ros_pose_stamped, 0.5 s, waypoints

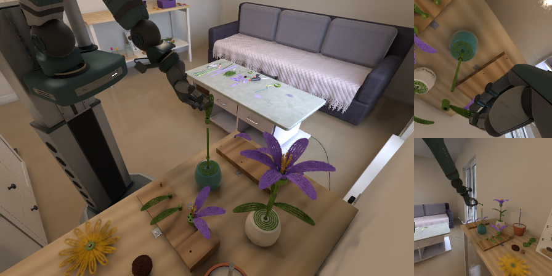R 587 36 1127, 97 -14 -20, -15 32 -93, 0, tips 16 39 124, 24 52 125, 6 54 125. Base. Camera 823 -403 1443, -35 66 -66, 88 47 -1
pose: {position: {x: 0.5869, y: 0.0360, z: 1.1265}, orientation: {x: -0.413, y: 0.657, z: -0.409, w: 0.480}}
gripper: {position: 0.0000}
thumb: {thumb_x: 0.0157, thumb_y: 0.0385, thumb_z: 0.1238}
index: {index_x: 0.0243, index_y: 0.0516, index_z: 0.1252}
middle: {middle_x: 0.0061, middle_y: 0.0539, middle_z: 0.1249}
base: {forward: 0.0000, left: 0.0000, turn_left: 0.000}

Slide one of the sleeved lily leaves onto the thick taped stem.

pose: {position: {x: 0.5897, y: 0.0381, z: 1.1227}, orientation: {x: -0.396, y: 0.684, z: -0.396, w: 0.467}}
gripper: {position: 0.0006}
thumb: {thumb_x: 0.0192, thumb_y: 0.0495, thumb_z: 0.1200}
index: {index_x: 0.0225, index_y: 0.0457, index_z: 0.1230}
middle: {middle_x: 0.0054, middle_y: 0.0484, middle_z: 0.1228}
base: {forward: 0.0002, left: 0.0000, turn_left: 0.000}
